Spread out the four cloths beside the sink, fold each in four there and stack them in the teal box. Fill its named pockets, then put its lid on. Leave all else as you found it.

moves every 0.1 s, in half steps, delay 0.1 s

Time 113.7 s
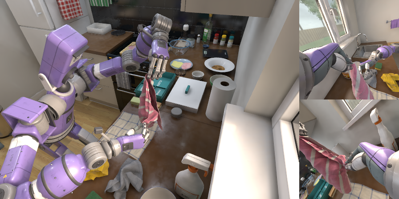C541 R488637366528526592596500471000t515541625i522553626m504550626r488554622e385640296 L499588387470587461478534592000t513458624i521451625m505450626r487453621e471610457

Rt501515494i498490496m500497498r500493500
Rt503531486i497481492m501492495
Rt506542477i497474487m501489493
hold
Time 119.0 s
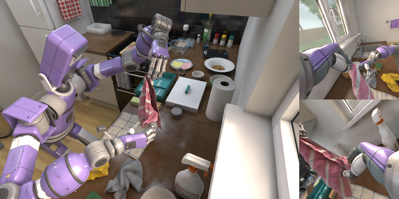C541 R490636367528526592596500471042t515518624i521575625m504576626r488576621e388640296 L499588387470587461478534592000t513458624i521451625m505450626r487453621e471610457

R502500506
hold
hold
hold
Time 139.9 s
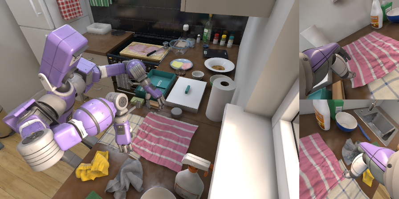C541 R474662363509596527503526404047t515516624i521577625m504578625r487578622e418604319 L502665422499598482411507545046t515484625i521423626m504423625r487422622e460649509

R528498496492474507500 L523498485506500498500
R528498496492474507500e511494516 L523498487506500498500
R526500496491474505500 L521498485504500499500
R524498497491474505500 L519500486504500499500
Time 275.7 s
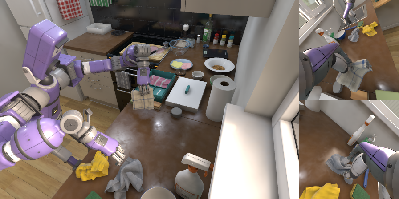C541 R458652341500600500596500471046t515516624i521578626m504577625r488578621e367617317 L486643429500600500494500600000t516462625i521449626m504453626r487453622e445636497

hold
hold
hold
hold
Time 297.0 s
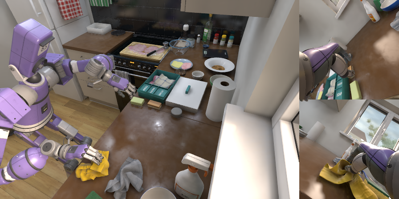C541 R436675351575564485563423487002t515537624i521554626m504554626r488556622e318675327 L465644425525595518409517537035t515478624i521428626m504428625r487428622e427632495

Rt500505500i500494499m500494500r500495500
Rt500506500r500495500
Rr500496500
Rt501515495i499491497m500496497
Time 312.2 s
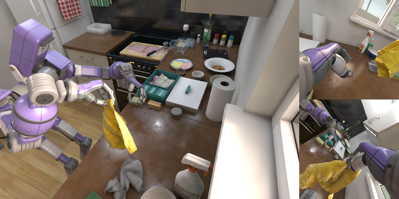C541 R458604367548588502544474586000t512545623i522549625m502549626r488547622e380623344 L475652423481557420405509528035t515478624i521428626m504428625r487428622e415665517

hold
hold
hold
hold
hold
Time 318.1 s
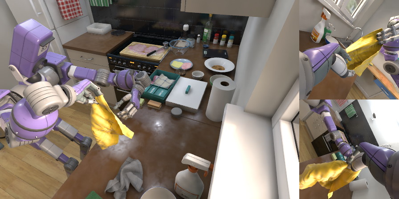C541 R446604371541587526494474596000t512545623i522549625m502550626r488547622e381618347 L458637390416531455452500588035t515478624i521428626m504428625r487428622e425643468

L480508487
L476510485
L473510484500500502500
L471510484
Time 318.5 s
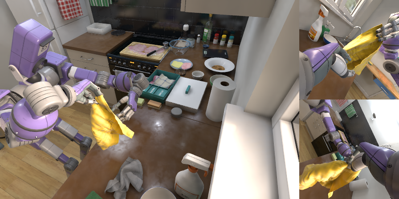C541 R446604371541587526494474596000t512545623i522549625m502550626r488547622e381618347 L454639388416531455453500588035t515478624i521428626m504428625r487428622e424648468

L473512484
L473512484498502500500e497520507
L476510485
L480508489
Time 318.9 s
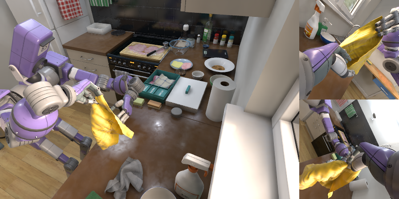C541 R446604371541587526494474596000t512545623i522549625m502550626r488547622e381618347 L448642384415530456454500589035t515478624i521428626m504428625r487428622e423654470

L482508490500500502500
L487504492
L493502495
hold
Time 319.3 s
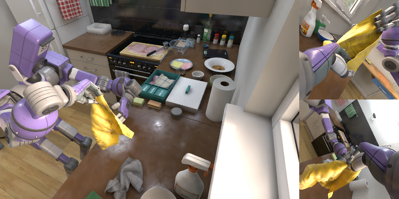C541 R446604371541587526494474596000t512545623i522549625m502550626r488547622e381618347 L444643382415529456454500589035t515478624i521428626m504428625r487428622e422657470

hold
L498500500
hold
hold
Lt500497500i500504500m500502500r500504500
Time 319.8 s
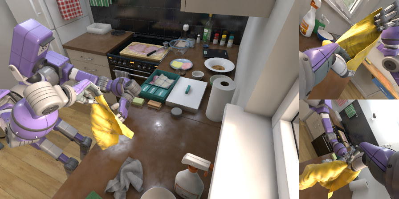C541 R446604371541587526494474596000t512545623i522549625m502550626r488547622e381618347 L444643381415529456454500589035t515478624i521428626m504428625r487428622e422658470

Lt500495500i500506500m500505500r500506500
Lt500495500i500506500r500506500
Lt500496500i500506500m500505500r500506500
Lt500496500i500506500m500505500r500506500
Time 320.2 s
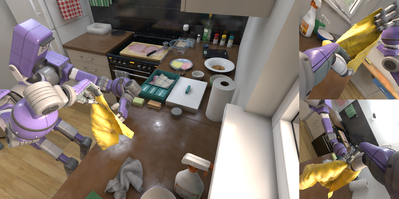C541 R446604371541587526494474596000t512545623i522549625m502550626r488547622e381618347 L444643381415529456454500589025t515473624i521434626m504433625r487434622e422658470

Lt500496500i500506500m500505500r500506500
Lt500496500i500506500m500505500r500506500
Lt500496500i500506500m500505500r500506500
Lt500496500i500506500m500505500r500506500
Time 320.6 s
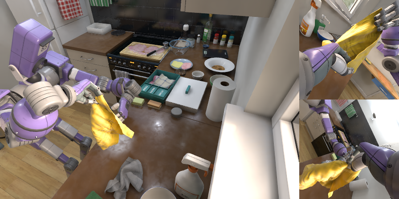C541 R446604371541587526494474596000t512545623i522549625m502550626r488547622e381618347 L444643381415529456454500589014t515469624i521441626m504439625r487441622e422658470

Lt500496500i500507499m500505500r500506500
Lt500496500i500506499m500505500r500505499
Lt500496500i500506499m500505500r500506499
Lt500495500m500505500r500505500
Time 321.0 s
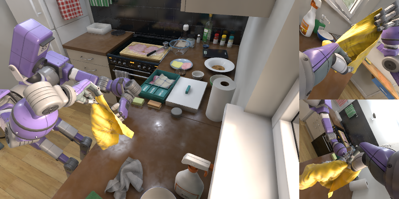C541 R446604371541587526494474596000t512545623i522549625m502550626r488547622e381618347 L444643381415529456454500589002t515464624i521449625m504445625r487448622e422658470

Lt500495500i500504499m500505500
Lt500494500m500505500
Lt500492500m500505500
Lt500492499
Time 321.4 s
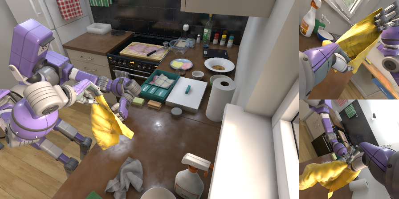C541 R446604371541587526494474596000t512545623i522549625m502550626r488547622e381618347 L444643381415529456454500589000t515462626i522449626m504450626r487453622e422658470

Lt502481493i498510496m500505497
Lt504467484i497519492m501510494
Lt506457475i496525487m501513492
Lt506459476
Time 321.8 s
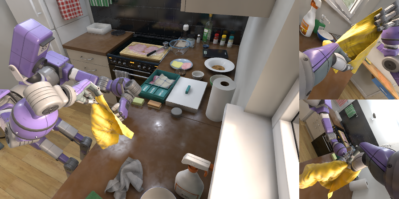C541 R446604371541587526494474596000t512545623i522549625m502550626r488547622e381618347 L444643381415529456454500589000t514459625i521449626m504452625r487453622e422658470

Lt506461477
Lm500512493
hold
Lt507463478
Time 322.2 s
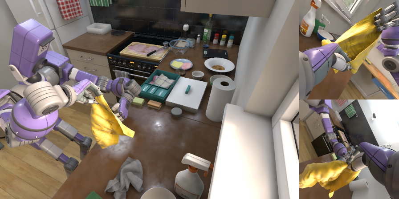C541 R446604371541587526494474596000t512545623i522549625m502550626r488547622e381618347 L444643381415529456454500589000t513456624i522450626m505451626r487453622e422658470

hold
hold
hold
hold
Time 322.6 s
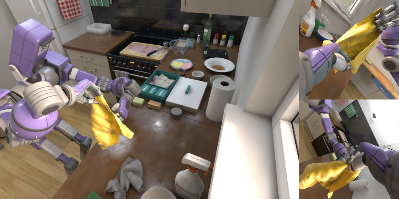C541 R446604371541587526494474596000t512545623i522549625m502550626r488547622e381618347 L444643381415529456454500589000t513456624i522450625m504451626r487453622e422658470

hold
hold
hold
hold
hold
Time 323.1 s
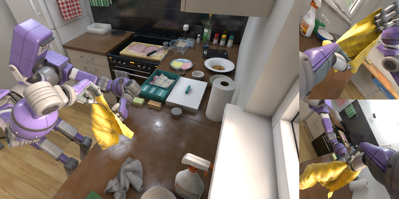C541 R446604371541587526494474596000t512545623i522549625m502550626r488547622e381618347 L444643381415529456454500589000t513456624i522450625m504451626r487453622e422658470

hold
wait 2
R500500502500504502500 L503498504500500498500
R502500502500510502500 L505496507501498496500
R503500504501516504500 L506494513503496493500
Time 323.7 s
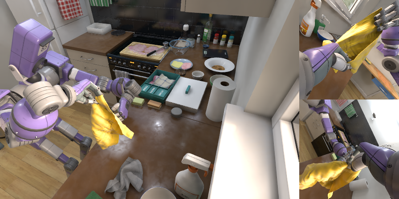C541 R446604371541588526496474596000t512545623i522549625m502550626r488547622e381618347 L444643382415529456454500589000t513456624i522450625m504451626r487453622e423658471

R503500504501520506500 L507492517503496490500
R505500505503526506500 L511488521502494488500
R507502505503530506500 L513486522504492487500
R507502505503530508500 L513484522504492487500
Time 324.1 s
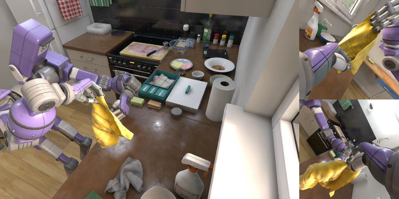C541 R447604371541589520512473596000t512545623i522549625m502549626r488547622e380621344 L446641385419536454451502587000t513456624i522450625m504451626r487453622e423657474

R507502505503530508500 L514484524504492485500
R509502505503530508500 L516484526506492485500
R509502507503530508500 L516484524506490485500
R509502507503530508500 L515484522506490485500
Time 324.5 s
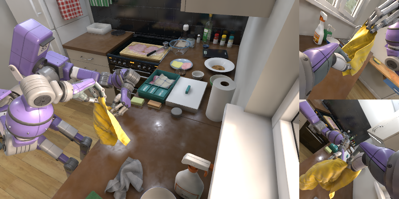C541 R448605372540591512534473590000t513545623i522549625m502549626r488547622e378623342 L450638390426546450446504584000t513456624i522450625m504451626r487453622e425654480

R509502507503530508500 L517482522506490485500
R511502505503530508500 L518482524506490485500
R511502505503530508500 L518482524508490485500
R511502506503530508500 L518480524508490485500
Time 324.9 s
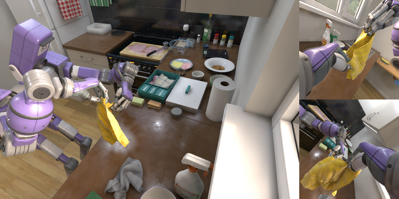C541 R450606373536593506555473579000t513545623i522549625m502549626r488547622e378624341 L453635395436556447440507580000t513456624i522450626m504451626r487453622e426651484

R513502506505530507500 L519478521508488485500
R515504506507530507500 L522478523508486483500
R515506504509530507500 L522478523508488483500
R515506504509530505500 L522478523510486482500
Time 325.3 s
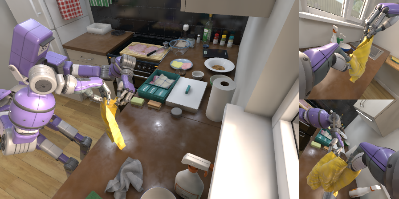C541 R453606374532595502573475564000t513545623i522550625m502549626r488547622e378623342 L458631400448566446434510575000t513456624i522450626m504451625r487453622e427647489

R515506506509530505500 L523476521510486482500
R515506506509530505500 L523476521510486482500
R517508506511530505500e501494504 L525476521510486482500
R517508506510530503500 L523478519510484484500
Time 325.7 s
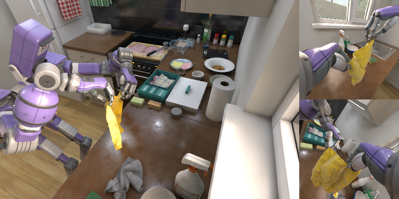C541 R456608375528596501586474544000t513545623i522550625m502549626r488547622e379623343 L464626405463575446429514569000t513456624i522450626m504451625r487453622e427641492

R515506504508530503500 L523480517510484486500
R515506506508528503500 L523480517510486486500
R515506506508528503500 L525480517510486486500
R517506504508530501500 L524482515510486486500
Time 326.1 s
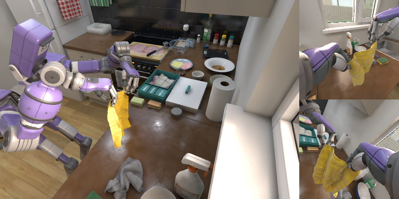C541 R459609377526597503594474522000t513546623i522550625m502549626r488547622e380622344 L469622409477583448423517562000t513456624i522450626m504451626r487453622e427636494

R517506504508530501500 L524482515510484486500
R515506504510530501500 L524484515510484486500
R515506506510530499500 L526484512510484486500
R515508506510530499500 L526484512510484488500
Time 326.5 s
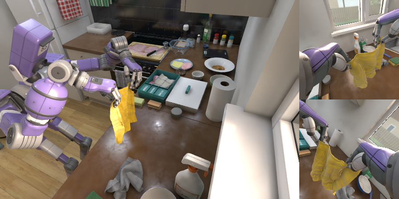C541 R463611378526597504597474499000t513546623i522550625m502549626r488547622e382622346 L475618412491588453418521554000t513455624i522450626m504451625r487453622e427631495

R515508506510530499500 L526484510510486488500
R515506504510528497500 L526486510510486488500
R515504504508526497500 L523488509511486490500
R513506504506522499500 L519490505509488493500t507464479
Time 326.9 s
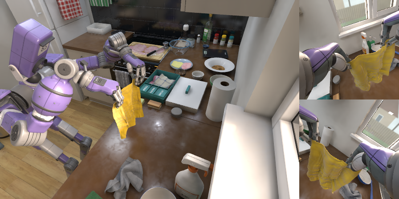C541 R467612379529596505593474473000t513546623i522550626m502549626r488547622e384622350 L482615415505592461414524546000t513455624i522450626m504451625r487453622e427625493

R508504503506518497500 L515490504507490493500
R506502501504514497500 L513494504505492495500
R504502501504510499500 L508496503503494495500
hold
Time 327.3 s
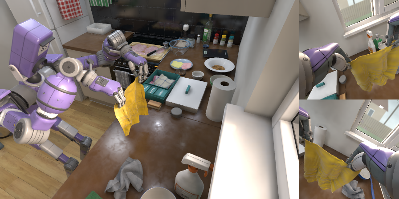C541 R468613379530595505588474461000t513546623i522550626m502549626r488547622e385622351 L485613416511593465413526541000t513455624i522450626m504451625r487453622e427623492

hold
L500500500
hold
hold
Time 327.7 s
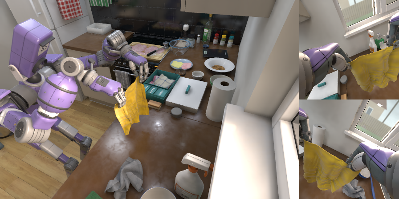C541 R469613379530595505588474460000t513546623i522550626m502549626r488547622e386622352 L486613417512593466412526541000t513455624i522450626m504451625r487453622e427622492

hold
hold
hold
hold
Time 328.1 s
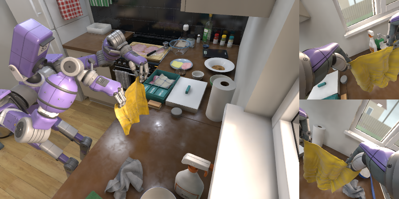C541 R469613379530595505588474460000t513546623i522550626m502549626r488547622e386622352 L486613417512593466412526541000t513455624i522450626m504451625r487453622e427622492

hold
hold
hold
R508500497500500498500 L508500499e498492500
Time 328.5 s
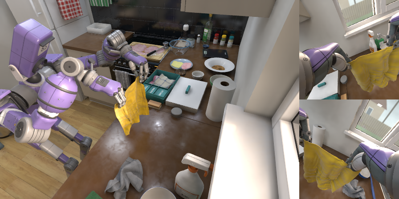C541 R469613379530595505588474460000t513546623i522550626m502549626r488547622e386622352 L486613417512593466412526541000t513455624i522450626m504451625r487453622e427622492

R516502496497500496500 L516500496497500496500
R525504492497500492500 L525502492497500492500
R533504491496500488500 L533506491495498491500
R540506486494502487500 L539506488494498487500
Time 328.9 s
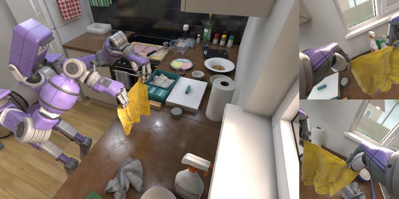C541 R473613378534594504587470460000t513546623i522550626m502549626r488547622e386622352 L490613416515592465413530540000t513455624i522450626m504451625r487453622e427622491

R542508486492500487500 L542508486494500485500
R544510486494500485500e502506500 L544510486494500485500
R544510486493500483500e502510500 L544510486492500485500
R542510484493500483500 L542512486492500485500
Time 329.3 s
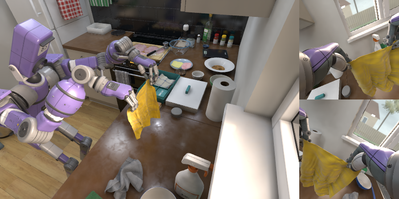C541 R483615375544590499583459462000t513546623i522550626m502549626r488547622e387624353 L500615413525588460417540538000t513456624i522450626m504451625r487453622e427625488

R542512486491500483500 L542512486491500483500
R544516484491500483500 L546516485493498481500
R546518483491500481500 L546516483491500481500
R547520479491500479500 L547520479491500479500
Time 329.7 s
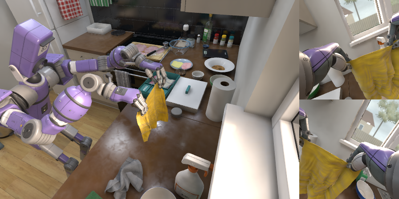C541 R492618371554584494577447465000t513546623i522550625m502549626r488547622e388628354 L510618409536582456423553536000t513456624i522450625m504451625r487453622e427628485

R547524477491500479500 L547522479491500479500
R540526480493500483500 L540526480491500483500
R530530486494500485500 L530528486492498485500
R512532496 L511532494
